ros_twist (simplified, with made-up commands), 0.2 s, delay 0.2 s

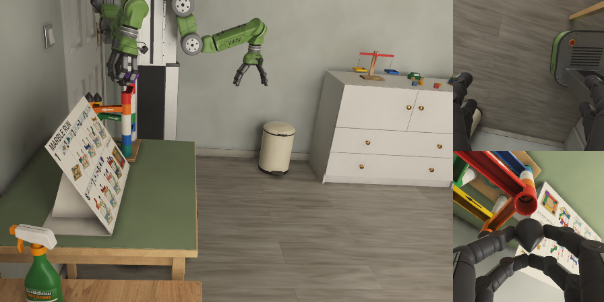R 458 -201 313, 14 -24 -96, 87 50 0, 26, tips 18 -20 146, 18 22 146, -18 4 140, -18 -5 140. L 122 447 211, 0 0 -100, 0 -100 0, 126, tips 18 74 147, 18 -74 147, -18 -74 147, -18 74 147. Base. Camera 1853 -326 688, -85 33 -41, 33 94 9

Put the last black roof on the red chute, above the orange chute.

right_twist: {linear: {x: -0.008, y: 0.009, z: -0.013}, angular: {x: 0.00, y: 0.00, z: 0.00}}
right_gripper: {position: 0.012}
right_thumb: {thumb_x: 0.000, thumb_y: 0.000, thumb_z: 0.000}
right_index: {index_x: 0.000, index_y: -0.005, index_z: 0.000}
right_middle: {middle_x: 0.000, middle_y: 0.000, middle_z: 0.000}
right_ring: {ring_x: 0.000, ring_y: 0.000, ring_z: 0.000}
left_twist: {linear: {x: 0.000, y: 0.000, z: 0.000}, angular: {x: 0.00, y: 0.00, z: 0.00}}
left_gripper: {position: 0.126}
left_thumb: {thumb_x: 0.000, thumb_y: 0.000, thumb_z: 0.000}
left_index: {index_x: 0.000, index_y: 0.000, index_z: 0.000}
left_middle: {middle_x: 0.000, middle_y: 0.000, middle_z: 0.000}
left_ring: {ring_x: 0.000, ring_y: 0.000, ring_z: 0.000}
cmd_vel: {linear: {x: 0.000, y: 0.000}, angular: {z: 0.00}}
